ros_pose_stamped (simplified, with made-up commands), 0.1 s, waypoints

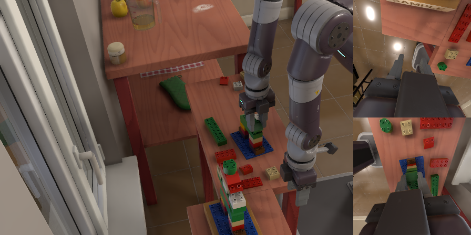R 373 40 874, 0 0 -100, 98 18 0, 30. L 340 297 842, 0 0 -100, 3 -100 0, 45. Base. Camera 656 958 1759, -3 -75 -65, -98 15 -12
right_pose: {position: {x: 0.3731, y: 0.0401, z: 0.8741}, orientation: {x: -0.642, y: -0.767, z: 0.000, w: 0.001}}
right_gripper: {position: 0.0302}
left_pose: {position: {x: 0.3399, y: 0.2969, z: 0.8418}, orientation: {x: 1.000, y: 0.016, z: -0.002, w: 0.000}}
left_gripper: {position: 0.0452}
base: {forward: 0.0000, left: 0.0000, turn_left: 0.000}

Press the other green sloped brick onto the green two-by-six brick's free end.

right_pose: {position: {x: 0.3742, y: 0.0371, z: 0.8719}, orientation: {x: -0.647, y: -0.763, z: -0.002, w: 0.001}}
right_gripper: {position: 0.0012}
left_pose: {position: {x: 0.3401, y: 0.2968, z: 0.8418}, orientation: {x: 1.000, y: 0.011, z: 0.000, w: -0.002}}
base: {forward: -0.0002, left: -0.0002, turn_left: 0.000}
